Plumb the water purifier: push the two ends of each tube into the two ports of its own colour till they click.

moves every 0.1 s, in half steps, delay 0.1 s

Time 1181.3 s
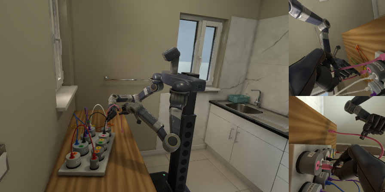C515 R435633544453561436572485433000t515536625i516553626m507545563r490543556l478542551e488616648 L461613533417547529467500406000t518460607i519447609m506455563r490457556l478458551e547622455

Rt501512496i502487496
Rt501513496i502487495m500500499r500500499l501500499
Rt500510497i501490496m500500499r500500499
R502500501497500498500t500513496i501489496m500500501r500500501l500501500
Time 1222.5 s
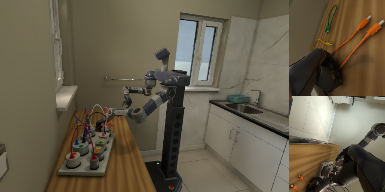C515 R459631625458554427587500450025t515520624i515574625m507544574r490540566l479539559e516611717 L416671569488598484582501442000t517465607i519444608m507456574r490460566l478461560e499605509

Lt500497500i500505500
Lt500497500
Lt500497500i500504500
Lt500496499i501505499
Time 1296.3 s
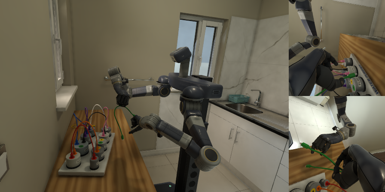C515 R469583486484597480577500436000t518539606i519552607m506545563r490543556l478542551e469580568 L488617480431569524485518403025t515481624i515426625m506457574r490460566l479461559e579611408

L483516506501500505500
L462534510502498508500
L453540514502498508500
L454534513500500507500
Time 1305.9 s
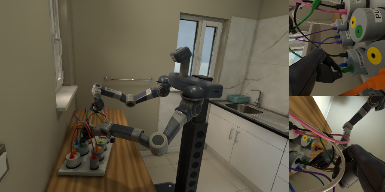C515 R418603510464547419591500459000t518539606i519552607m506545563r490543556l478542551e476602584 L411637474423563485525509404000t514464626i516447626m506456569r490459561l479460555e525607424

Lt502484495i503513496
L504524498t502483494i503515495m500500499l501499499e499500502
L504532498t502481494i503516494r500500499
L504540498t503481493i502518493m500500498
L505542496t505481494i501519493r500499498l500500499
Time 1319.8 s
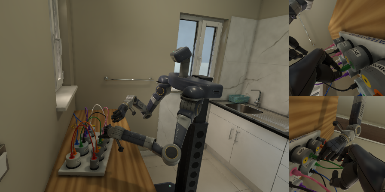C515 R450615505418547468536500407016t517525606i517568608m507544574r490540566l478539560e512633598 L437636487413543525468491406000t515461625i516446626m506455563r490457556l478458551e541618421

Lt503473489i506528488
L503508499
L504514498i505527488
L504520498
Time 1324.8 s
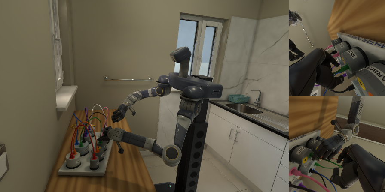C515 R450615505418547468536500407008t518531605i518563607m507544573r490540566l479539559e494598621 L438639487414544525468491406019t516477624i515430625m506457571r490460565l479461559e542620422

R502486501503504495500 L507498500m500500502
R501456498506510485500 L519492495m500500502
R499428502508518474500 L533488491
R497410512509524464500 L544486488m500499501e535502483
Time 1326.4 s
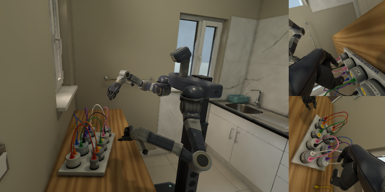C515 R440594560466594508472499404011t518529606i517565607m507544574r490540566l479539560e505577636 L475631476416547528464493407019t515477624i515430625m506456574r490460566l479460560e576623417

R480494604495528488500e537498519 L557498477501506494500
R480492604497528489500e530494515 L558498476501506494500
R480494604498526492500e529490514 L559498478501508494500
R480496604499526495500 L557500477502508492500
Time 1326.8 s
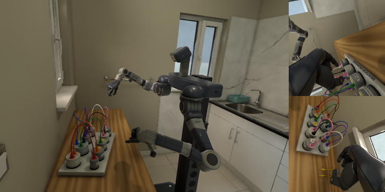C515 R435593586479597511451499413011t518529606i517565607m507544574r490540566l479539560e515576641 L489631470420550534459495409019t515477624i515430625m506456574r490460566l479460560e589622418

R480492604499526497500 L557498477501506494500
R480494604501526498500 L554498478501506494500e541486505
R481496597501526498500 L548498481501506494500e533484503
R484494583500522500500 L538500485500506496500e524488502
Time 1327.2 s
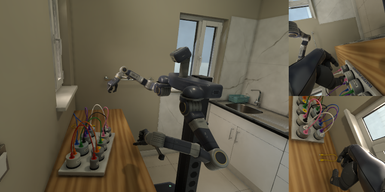C515 R430592609484598514435500424011t518529606i517565607m507544574r490540566l479539560e519575643 L500631466424553538454499411019t515477624i515430625m506456574r490460566l479460560e598619420

R489496559500516500500 L527500490
R496498528 L512500495501502498500
R501498505 L504500498
hold
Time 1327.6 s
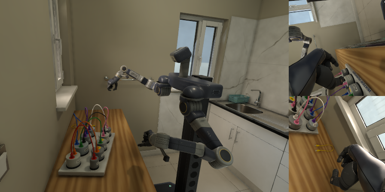C515 R428591620486598514428500430011t518529606i517565607m507544574r490540566l479539560e520575643 L505631464426554540452500412019t515477624i515430625m506456574r490460566l479460560e601618420

hold
hold
hold
R502498497
hold
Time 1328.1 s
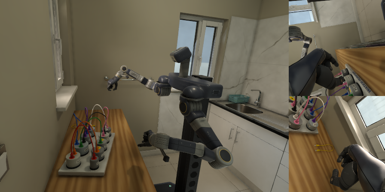C515 R428591619486598515428500430011t518529606i517565607m507544574r490540566l479539560e520575643 L505631464426555540452500412019t515477624i515430625m506456574r490460566l479460560e601618420

hold
hold
B500498502
B498489510
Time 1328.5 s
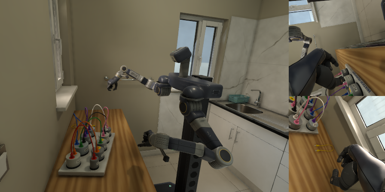C515 R428591619486598515428500430011t518529606i517565607m507544574r490540566l479539560e520575643 L505631464426555540452500412019t515477624i515430625m506456574r490460566l479460560e601618420

B496476522
B495464534
B494454543
B493447550
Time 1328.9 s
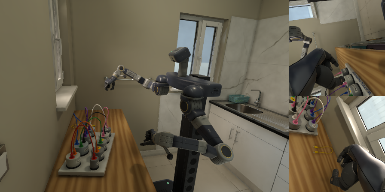C515 R420591618484598514434500425011t518529606i517565607m507544574r490540566l479539560e512575648 L508631469423554534459500409019t515477624i515430625m506456574r490460566l479460560e606618431

B493443554
B493442554
B494445552
B494451547
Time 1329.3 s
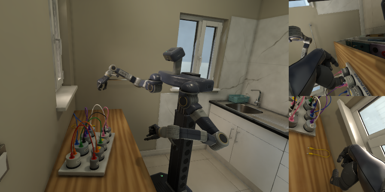C515 R403591617482598511447500415011t518529606i517565607m507544574r490540566l479539560e489575660 L514631485419555521474500403019t515477624i515430625m506456574r490460566l479460560e616618461

B495460539
B496470528
B498483516
B498493508
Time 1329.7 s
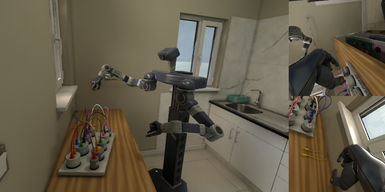C515 R391592615482598509456500410011t518529606i517565607m507544574r490540566l479539560e470575667 L515631494417555512485500401019t515477624i515430625m506456574r490460566l479460560e621618484

B494491511
B488479524
B482466538
B477456549
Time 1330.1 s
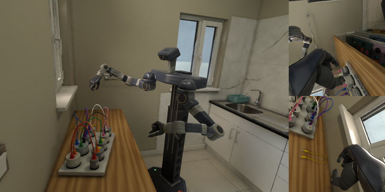C515 R389590609481598509461501408011t518529606i517565607m507544574r490540566l479539560e465575669 L520631497416554509490501400019t515477624i515430625m506456574r490460566l479460560e624618493

B474449556
B472446559
B473447559
B475451555
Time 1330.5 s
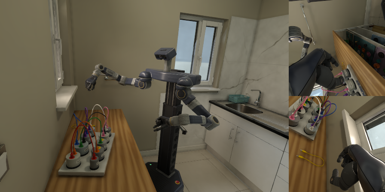C515 R380591606480598504479500402011t518529606i517565607m507544574r490540566l479539560e443575676 L530631520417555492509500400019t515477624i515430625m506456574r490460566l479460560e634618537

B479458547
B484469536
B490481523
hold
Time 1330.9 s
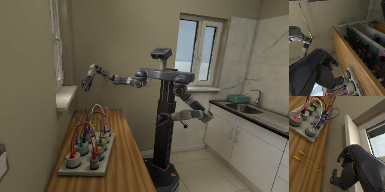C515 R375591602480598502490500400011t518529606i517565607m507544574r490540566l479539560e431575678 L533630532418555483520499402019t515477624i515430625m506456574r490460566l479460560e635618558

hold
hold
hold
hold
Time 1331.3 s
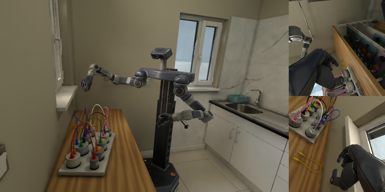C515 R376591599479598502491500400011t518529606i517565607m507544574r490540566l479539560e430575678 L535631531418555483521500402019t515477624i515430625m506456574r490460566l479460560e636618561

hold
hold
hold
hold
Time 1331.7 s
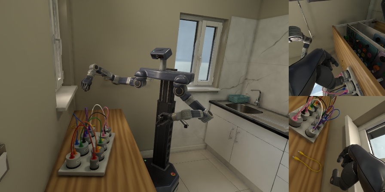C515 R375591601479598502491500400011t518529606i517565607m507544574r490540566l479539560e430575678 L534631532418555482521500402019t515477624i515430625m506456574r490460566l479460560e636618561

hold
R496526500
R485556498
R478580494
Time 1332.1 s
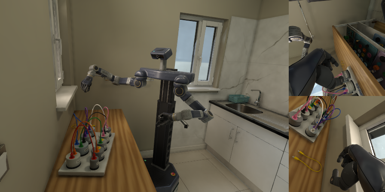C515 R374595600479598502491500400011t518529606i517565607m507544574r490540566l479539560e430576678 L534631532418555483521500402019t515477624i515430625m506456574r490460566l479460560e636618561

R474590492e502542492
R474598492e503544490
R473598494e504548486
R473598494e504548481
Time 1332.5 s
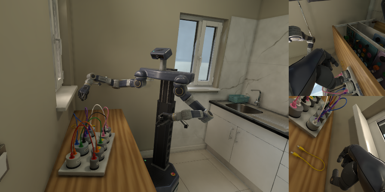C515 R368616598480598502491500400011t518529606i517565607m507544574r490540566l479539560e430586676 L534631532418555482521500402019t515477624i515430625m506456574r490460566l479460560e636619561

R473596494499502502500e503544479
R472598493e503544474
R472598493e501540470
R474598492e499538465
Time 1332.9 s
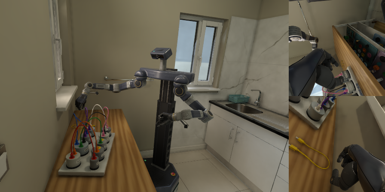C515 R361640597480598502490500401011t518529606i517565607m507544574r490540566l479539560e431598670 L534631532418555482521500402019t515477624i515430625m506456574r490460566l479460560e636618561

R474594492e499532462
R478580494
R483564497
R491534499
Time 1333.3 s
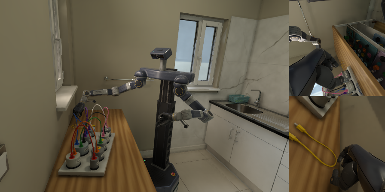C515 R356658595480598502490500401011t518529606i517565607m507544574r490540566l479539560e430604662 L534631532418555482521500402019t515477624i515430625m506456574r490460566l479460560e636618561

hold
R502496501
hold
R503502499
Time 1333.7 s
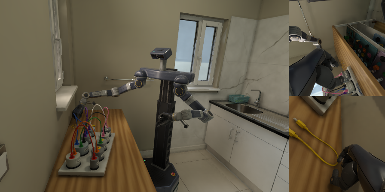C515 R355660595479598502490500401011t518529606i517565607m507544574r490540566l479539560e430604661 L534631532418555482521500402019t515477624i515430625m506456574r490460566l479460560e636618561

R509518492500498500500
R518534485500494500500
R518540485
R513538489500496500500
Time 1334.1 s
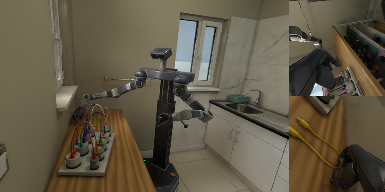C515 R358666593479598501493500400011t518529606i517565607m507544574r490540566l479539560e432608659 L534631532418555483521500402019t515477624i515430625m506456574r490460566l479460560e636618561

R507532495
R504526498
R503514499
R502504501
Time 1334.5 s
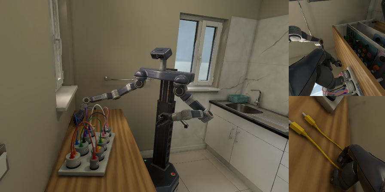C515 R358672592479598501494500400011t518529606i518565607m507544574r490540566l479539560e432610657 L534631532418555482521500402019t515477624i515430625m506456574r490460566l479460560e636618561

hold
Ri500501501
Rt500504500i500497501
Rt500505500i500496501
hold
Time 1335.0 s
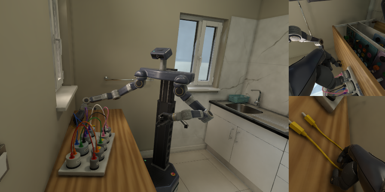C515 R358672591479598501494499400009t518530606i518564607m507544574r490540566l479539560e432610657 L534631532418555483521500402019t515477624i515430625m506456574r490460566l479460560e636618561

Ri500496501
Rt500502500i500496501
Ri501496500
Rt500502500i501496500
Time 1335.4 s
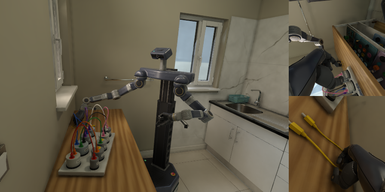C515 R358672591479598501494499400003t518534606i518559607m507544574r490540566l479539560e432610657 L534631532418555482521500402019t515477624i515430625m506456574r490460566l479460560e636618561

Rt500502500i500496500
Rt500503500i500496501
Ri500496501
Rt500503500i500496501
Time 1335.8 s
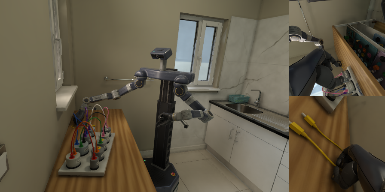C515 R358672591479598501494499400000t518537606i519555607m507544574r490540566l479539560e432610657 L534631532418555483521500402019t515477624i515430625m506456574r490460566l479460560e636618561

Rt500503500i501496500
Rt500504500i501496500
Rt500504500i501495499
Rt500500499i500499500
Rt501510493i502490493m500500499r500500499l500500498
Rt503520486i504481486m500500497r500500497
Rt504527480i506476480l501500497
R501502505m500500497r500500497l501501497
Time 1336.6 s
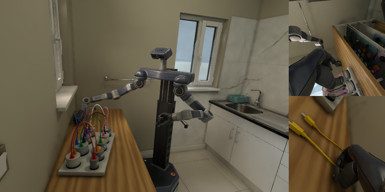C515 R359671591479598501494499400000t518538606i519553608m507544573r490540565l479539559e432610657 L534631532418555483521500402019t515477624i515430625m506456574r490460566l479460560e636618561

R501496505m500500497r500500497
R502488504m500500497r500500497l501500498
R502472504502498501500t505526479i506475479m500500497r500500497l500500498e493484512
R503456502500496500500t504524482i505478482m500500497r500500497l500500498
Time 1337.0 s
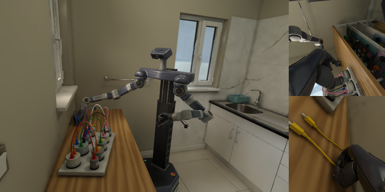C515 R359671592479598501494500400000t517539607i519553609m507544569r490540561l479540556e432610657 L534631532418555483521500402019t515477624i515430625m506456574r490460566l479460560e636618561

R505442503499494502500t503520486i504481486m500500497l500500498
R508430502499490502500t502516489i503484489m500500497r500501497l500501498
R510416503499486502500t502514491i503486491m500500497l500501498
R511406504499484502500m500500497l500501498e487462518
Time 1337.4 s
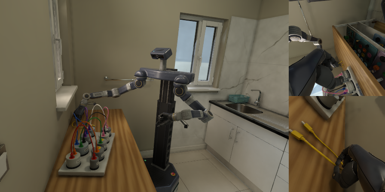C515 R359659592478598500499500400000t518539607i519553609m507544565r490540558l479540553e431605661 L534631532418555483521500402019t515477624i515430625m506456574r490460566l479460560e636618561

R515400506499482502500m500501498r500501499e486456520
R518396506501478503500l500501499e487452515
R526394508500476504500t502516490i503485490r499502499e488456514
R532394509498476503500e493458517
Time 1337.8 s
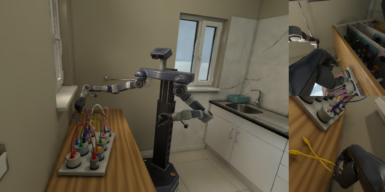C515 R362638593476597497513500401000t517539608i519553609m507545562r490541556l478541551e428596666 L534631532418555483521500402019t515477624i515430625m506456574r490460566l479460560e636619561

R526394508498476503500e489454507
R516394505499476502500t503519487i504483487e484444495
R513396501499474502500t503521485i504481485
R515398497498474503500
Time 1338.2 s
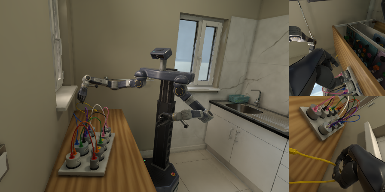C515 R367612594475596490533499405000t517539608i519553609m507545562r490543556l478542551e425583667 L534631532418555482521500402019t515477624i515430625m506456574r490460566l479460560e636619561

R527406493498474503500t502516489i503485489m500501499r500501499l500501499
R541416489500474504500
R553430484500472504500t503519487i504483487e497468494
R562442476498472503500t503521485i504481485m500499501l501499501e497474494
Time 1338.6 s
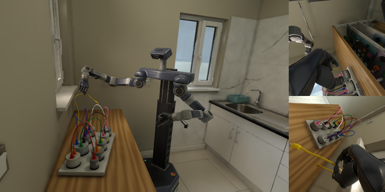C515 R372595592474595485549500413000t518539608i519553609m507546562r490543555l478542550e423576664 L534631532418555483521500402019t515477624i515430625m506456574r490460566l479460560e636619561

R574456468496474502500t502517488i503484488m500499500e497488494
R581468464496474502500t502515491i503486491e497496494
R588482459499474502500e497506489
R591490453499474502500e496510484
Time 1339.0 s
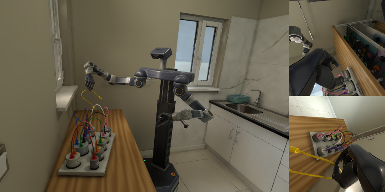C515 R389584584475594477567500426000t517539608i519553609m507545562r490543555l478542551e423573663 L534631532418555482521500402019t515477624i515430625m506456574r490460566l479460560e636618561

R592494452496474502500i503486490m500500501e496510484
R594498453495476501500t503518488i504484488e495512481
R594498453497476501500t502515490i503486490e493508473
R594498453497476501500e492508465
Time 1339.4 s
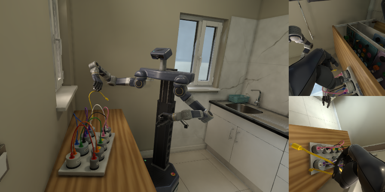C515 R407584574478593472579500438000t517539608i519553609m507545562r490543555l478542551e422575660 L534631532418555482521500402019t515477624i515430625m506456574r490460566l479460560e636619561

R594500453496474502500e492508461
R594498453495474501500e493506457
R594500453496476500500e493502452
R592498452496476500500e493498448
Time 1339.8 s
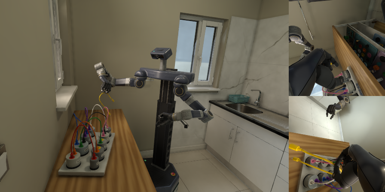C515 R430583561483592465590500456000t517539608i519553609m507545563r490543555l478542551e420576650 L534631532418555483521500402019t515477624i515430625m506456574r490460566l479460560e636618561

R592498452496476500500e495496444
R592498452496476500500e497498436
R594498453496476500500e500498431
R591500453495476501500e504494429
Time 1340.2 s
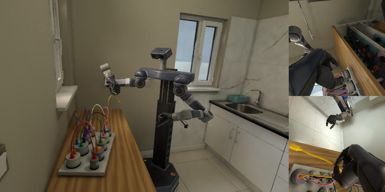C515 R447583552489591461596499471000t517539608i519553609m507545563r490543555l478542551e419575640 L534631532418555483521500402019t515477624i515430625m506456574r490460566l479460560e636618561

R589498454496476502500e508490426
R585498457497476501500e511490428
R575500462496480500500e514492436
R562500469496484500500e514496448
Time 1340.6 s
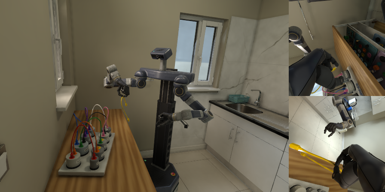C515 R467583541495590457599500489000t518539608i519553609m507545563r490543555l478542551e420573624 L534631532418555483521500402019t515477624i515430625m506456574r490460566l479460560e636618561

R551498476497486501500e513494454
R540498482497488501500 Le498500499
R528498488498492499500
R517498494498496499500
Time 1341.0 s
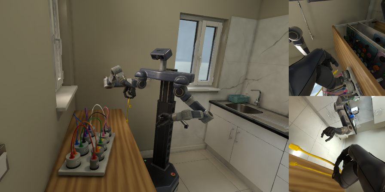C515 R479583534500589455600501501000t518539608i519553609m507545563r490543555l478542551e423571613 L534631532418555483521500402019t515477624i515430625m506456574r490460566l479460560e635618561

R508502498
hold
hold
R500498504
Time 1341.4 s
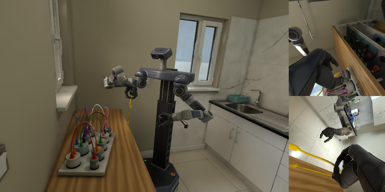C515 R481583533501589455600500502000t518539608i519553609m507545563r490543555l478542551e424571612 L534631532418555483521500402019t515477624i515430625m506456574r490460566l479460560e635619561

hold
hold
hold
R497500505
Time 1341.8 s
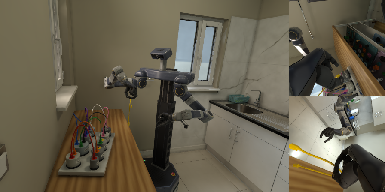C515 R481583533501589455600500502000t518539608i519553609m507545563r490543555l478542551e424571612 L534631532418555483521500402019t515477624i515430625m506456574r490460566l479460560e635619561

hold
R500498504
hold
hold
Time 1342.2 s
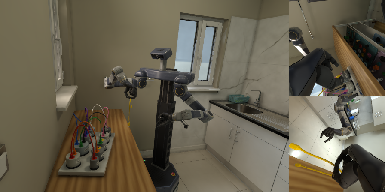C515 R480583533501589455600500502000t518539608i519553609m507545563r490543555l478542551e424572613 L534631532418555483521500402019t515477624i515430625m506456574r490460566l479460560e635619561

hold
B503505494
B509515483
B516527469
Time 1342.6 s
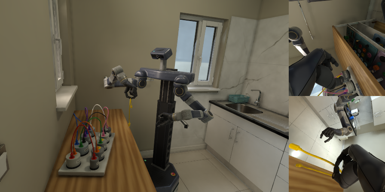C515 R480583534500589454600500501000t518539608i519553609m507545563r490543555l478542551e425572613 L534630531418555483520500402019t515477624i515430625m506456574r490460566l479460560e635619557

B523537458
B529545449
B532550444
B532551442
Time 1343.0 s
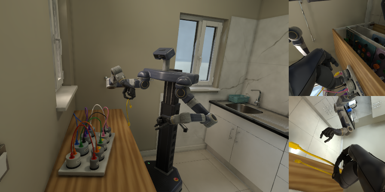C515 R476583524494589455599500487000t518539608i519553609m507545563r490543555l478542551e432572611 L529631515416554495506500400019t515477624i515430625m506456574r490460566l479460560e632619524

B531548444
B528543449
B523535459
B516526470
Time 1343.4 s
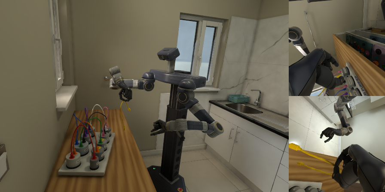C515 R470583515487589457596500473000t517539608i519553609m507545563r490543555l478542551e438572608 L521631498416554507492500400019t515477624i515430625m506456574r490460566l479460560e626619498

B508514484
B502507492
B501511489
R501498505 B504524477
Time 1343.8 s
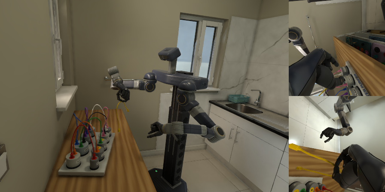C515 R467583513485589457594500467000t517539608i519553609m507545563r490543555l478542551e442572608 L517631493417555512485500401019t515477624i515430625m506456574r490460566l479460560e622619484

B507537465
B510548455
B511555448
B512558445
